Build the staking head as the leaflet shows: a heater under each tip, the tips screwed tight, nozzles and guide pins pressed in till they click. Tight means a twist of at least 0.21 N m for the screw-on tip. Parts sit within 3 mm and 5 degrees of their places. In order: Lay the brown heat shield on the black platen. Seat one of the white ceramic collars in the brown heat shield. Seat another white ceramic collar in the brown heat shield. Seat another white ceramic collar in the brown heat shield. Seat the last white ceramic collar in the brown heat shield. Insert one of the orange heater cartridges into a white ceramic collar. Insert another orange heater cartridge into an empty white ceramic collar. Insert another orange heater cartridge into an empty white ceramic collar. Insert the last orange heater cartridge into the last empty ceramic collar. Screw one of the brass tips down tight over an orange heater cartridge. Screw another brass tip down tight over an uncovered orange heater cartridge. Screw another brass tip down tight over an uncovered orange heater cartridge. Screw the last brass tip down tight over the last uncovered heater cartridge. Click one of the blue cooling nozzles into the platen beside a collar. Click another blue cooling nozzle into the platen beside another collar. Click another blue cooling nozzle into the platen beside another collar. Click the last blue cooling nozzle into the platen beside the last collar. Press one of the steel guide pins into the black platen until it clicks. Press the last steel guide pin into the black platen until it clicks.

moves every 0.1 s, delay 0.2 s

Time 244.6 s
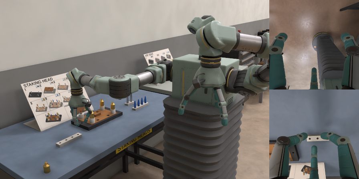C517 R426646568501600500411501454040t500472646i525514646m476514646e486586532 L556584448500600500401500515142t500582647i571459647m429459647e625540457

R494503466499476500500
R497501483500487500500
hold
hold
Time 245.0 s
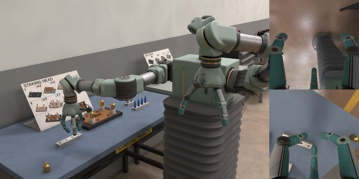C517 R423648550501600500436501423040t500472646i525514646m476514646e490586529 L556584448500600500401500515142t500582647i571459647m429459647e625540457

hold
hold
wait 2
R500499502
hold
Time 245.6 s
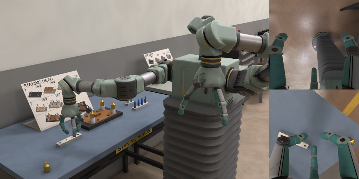C517 R423648549501600500438501421040t500472646i525514646m476514646e490586529 L556584448500600500401500515142t500582647i571459647m429459647e625540457

hold
hold
hold
B504500500
B513500500
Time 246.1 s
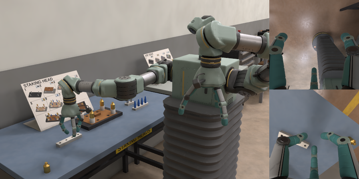C517 R422648550501600500438501421040t500472646i525514646m476514646e489586529 L556584448500600500401500515142t500582647i571459647m429459647e625540457

B524501500
R497501497500500500500 B533501500
B539501499
R499500499 B542501499
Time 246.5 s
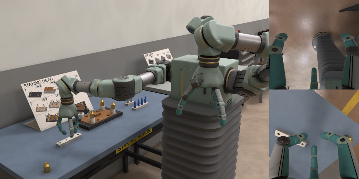C517 R417648543500600500438500422040t500472646i525514646m476514646e484587523 L551584442500600500401500515142t500582647i571459647m429459647e618541450

B541501500
B536500500
B527500500
B517500500
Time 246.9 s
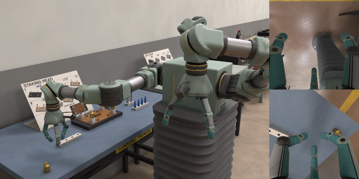C517 R407648530501600500438501422040t500472646i525514646m476514646e476587512 L540585428500600500401500515142t500582647i571459647m429459647e610541439

hold
hold
hold
hold
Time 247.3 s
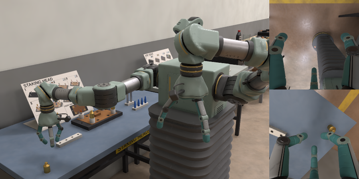C517 R404648526500600500438500422040t500472646i525514646m476514646e471586506 L537584424500600500401500515142t500582647i571459647m429459647e606540433

hold
hold
hold
hold
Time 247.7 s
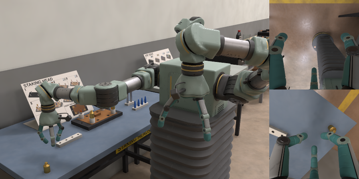C517 R403648526500600500438500422040t500472646i525514646m476514646e471587506 L537584424500600500401500515142t500582647i571459647m429459647e606540433

hold
hold
hold
hold
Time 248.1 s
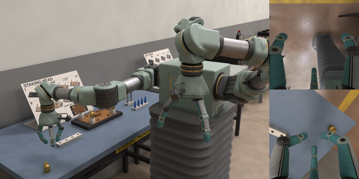C517 R404648526500600500438500422040t500472646i525514646m476514646e471586506 L537584424500600500401500515142t500582647i571459647m429459647e606540433

R497503485500490500500
R494506470500480500500
R492511454500469500500
R491515450500466500500
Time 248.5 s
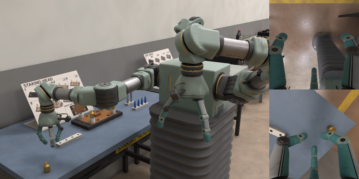C517 R403648524500600500442500419040t500472646i525514646m476514646e471587506 L537584424500600500401500515142t500582647i571459647m429459647e606540433

R493520460500472501500
R496523475499483501500
R499518490
R500509497
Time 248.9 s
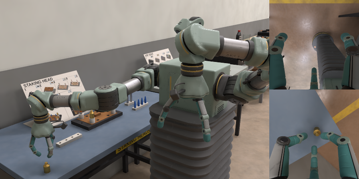C517 R401654509500600501473501404040t500472646i525514646m476514646e471589506 L537584424500600500401500515142t500582647i571459647m429459647e606540433

L501498502
R501499501500500500500
hold
hold
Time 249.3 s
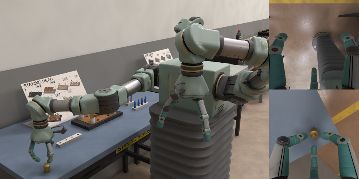C517 R401658507500600500476500403040t500472646i525514646m476514646e471593506 L537584424500600500401500515142t500582647i571459647m429459647e606540433

hold
R500508502
R501518502
R501525502
R501525502
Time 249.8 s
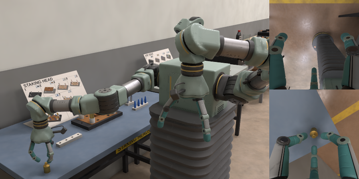C517 R401658507500600500476500403040t500472646i525514646m476514646e471593506 L537584424500600500401500515142t500582647i571459647m429459647e606540433

R501521502
R501517501
R501511501
hold
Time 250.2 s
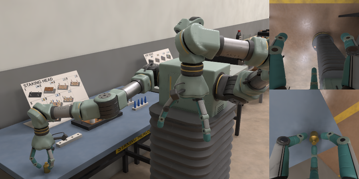C517 R401666507500600500476500403040t500472646i525514646m476514646e471599507 L537584424500600500401500515142t500582647i571459647m429459647e606540433

hold
Rt500503500i497499500m503498500
Rt500510500i491495500m508495500
Rt500505499i493496498m507496498
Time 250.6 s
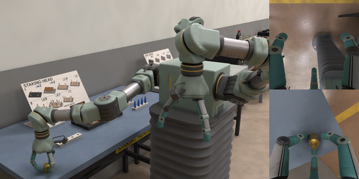C517 R401670507500600500476500403040t500472646i525514646m476514646e471601507 L537584424500600500401500515142t500582647i571459647m429459647e606540433

Rt500501500i499499500m501499500
Rt500504501i497498501m503498501
Rt500508498i491495497m509495497
Rt500517492i479488488m520488488
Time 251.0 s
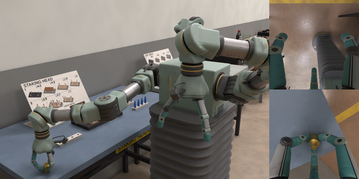C517 R401670507500600500476500403028t500477646i519511646m482511646e471601507 L537584424500600500401500515142t500582647i571459647m429459647e606540433

Rt500519490i477487485m523486485
Rt500516492i480489488m520488487
hold
hold
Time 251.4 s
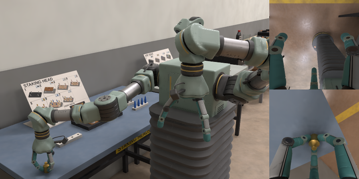C517 R401670507500600500476500403021t500482646i516509645m484509646e471601507 L537584424500600500401500515142t500582647i571459647m429459647e606540433

Rm521488487
hold
R501497501
Rt500516492i479489488m521487487
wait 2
R501488506500497500500
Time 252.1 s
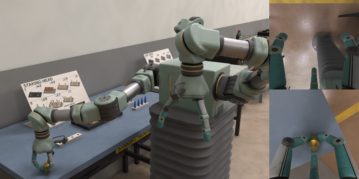C517 R401669507500600500476500403021t500482646i516509645m484509646e471601507 L537584424500600500401500515142t500582647i571459647m429459647e606540433

R502479513500493500500e497482499
R505475531500481500500e498475498
R508477550500469500500
R512481568500458500500
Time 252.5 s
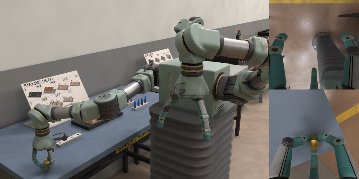C517 R401666509500600500481500402021t500482646i516509645m484509646e471598507 L537584424500600500401500515142t500582647i571459647m429459647e606540433

R513483577500452499500
R514484581500449499500i480490489
R514485581501448499500
R514485582501448500500
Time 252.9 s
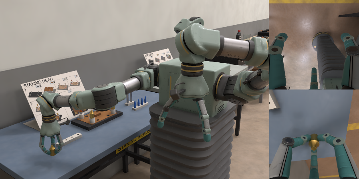C517 R403659534500600500533500406021t500482646i516509645m484509646e467586508 L537584424500600500401500515142t500582647i571459647m429459647e606540433

R514485581501447500500e470460535
R514484581500447500500e468459542
R514484581500447500500e468459549
R515485582500448500500e469460556
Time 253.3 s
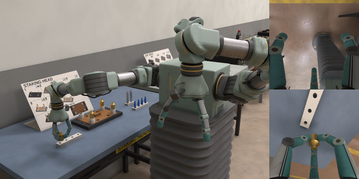C517 R406655558500600500576500435021t500482646i516509645m484509646e460576515 L537584424500600500401500515142t500582647i571459647m429459647e606540433

R515485582501448500500e472461561
R514485581501448500500e475461568
R514485581501447500500
R514485580501447500500
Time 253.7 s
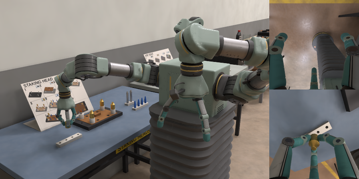C517 R409650588500600500600500495021t500482646i516509645m484509646e446558538 L537584424500600500401500515142t500582647i571459647m429459647e606540433

R515484581500447500500
R515484581500448500500
R515485580500449500500
R513489571501454500500
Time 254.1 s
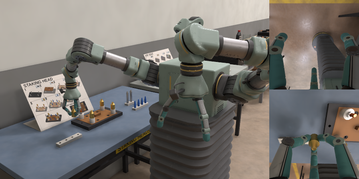C517 R412645615500600500585500552021t500482646i516509645m484509646e441546566 L537584424500600500401500515142t500582647i571459647m429459647e606540433

R511494560501461500500
R508503541501474500500
R506511524501486500500
R503511510
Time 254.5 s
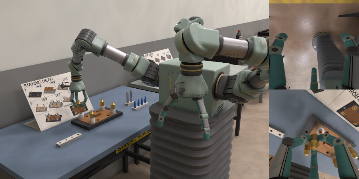C517 R415644636500600500553500585021t500482646i516509645m484509646e442541588 L537584425500600500401500515142t500582647i571459647m429459647e606540433

R502507503500498500500
hold
hold
hold
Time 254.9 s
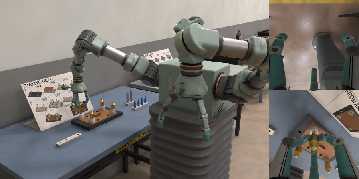C517 R415647639500600500548500588021t500482646i516509645m484509646e442543592 L537584424500600500401500515142t500582647i571459647m429459647e605541433

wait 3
R502498499
Rt500515492i480491489m521488487
R502498499
hold
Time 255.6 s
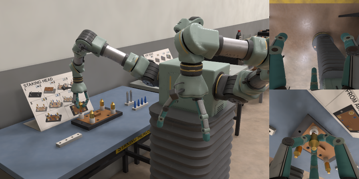C517 R415647639500600500548500588021t500482646i516509645m484509646e442543592 L537584424500600500401500515142t500582647i571459647m429459647e605540433

hold
R501499500t500516492i479490488m522487486
R501501500
R501503500
R501505500
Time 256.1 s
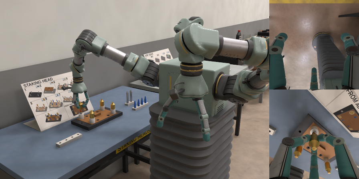C517 R415647638500600500548500588020t500482645i516509645m484509646e442543592 L537584424500600500401500515142t500582647i571459647m429459647e605540433

R501505500
R502505501
R502505501
R502505500
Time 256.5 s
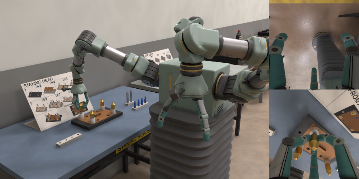C517 R415649638500600500548500588020t500482645i516509645m484509646e441545592 L537584424500600500401500515142t500582647i571459647m429459647e605540433

R501505500
R501504500
R501504500
R502505500
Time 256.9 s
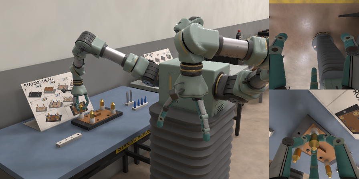C517 R415652639500600500548500588020t500482645i516509645m484509646e441546593 L537584425500600500401500515142t500582647i571459647m429459647e605540433

R502505500
R502506500
R502498500
hold
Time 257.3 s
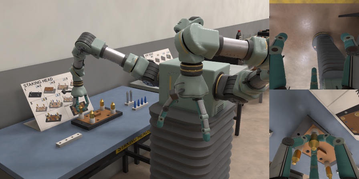C517 R415653638500600500548500588020t500482645i516509645m484509645e440547593 L537584424500600500401500515142t500582647i571459647m429459647e605540433

hold
hold
hold
hold
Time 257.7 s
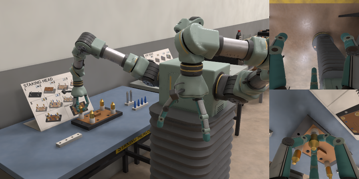C517 R415653638500600500548500588020t500482646i516509645m484509645e440547593 L537584425500600500401500515142t500582647i571459647m429459647e605540433

hold
R502498501
R502499501
R501499501
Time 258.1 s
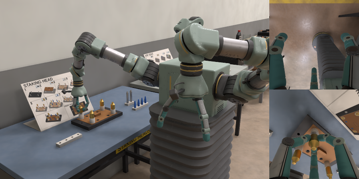C517 R415653638500600500548500588020t500482645i516509645m484509645e440546593 L537584424500600500401500515142t500582647i571459647m429459647e605540433

hold
hold
R502498499
R502499499
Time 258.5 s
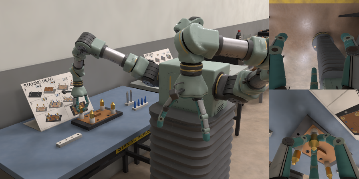C517 R415653639500600500548500588020t500482645i516509645m484509645e440547594 L537584425500600500401500515142t500582647i571459647m429459647e605540433

hold
R502499500
hold
R501499500
hold
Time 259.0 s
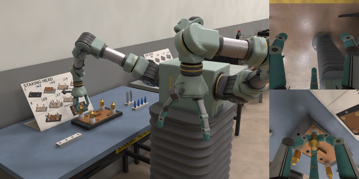C517 R415653638500600500548500588020t500482645i516509645m484509645e440547594 L537584424500600500401500515142t500582647i571459647m429459647e606540433

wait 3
R502498500500507501500t499520489i475487484m527485481
R502499501500524501500t499521488i474487483m528485480
R502499501500541500500t499521488
R501499501501552500500t499521489m528484480
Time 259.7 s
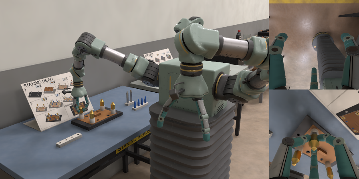C517 R415654638500600500552500586020t500482645i516509645m484509645e440547594 L537584425500600500401500515142t500582647i571459647m429459647e605540433

R501499501501556500500t499520489i473487483
R501499500501557500500
R502500500500557501500
R502500501500557501500
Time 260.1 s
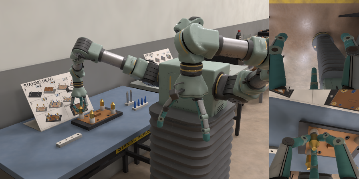C517 R415654639500600501590499544020t500482645i516509645m484509645e437552588 L537584424500600500401500515142t500582647i571459647m429459647e605540433

R502499501500557501500
R502499501500558500500
R502499501500558500500
R502499500500558500500
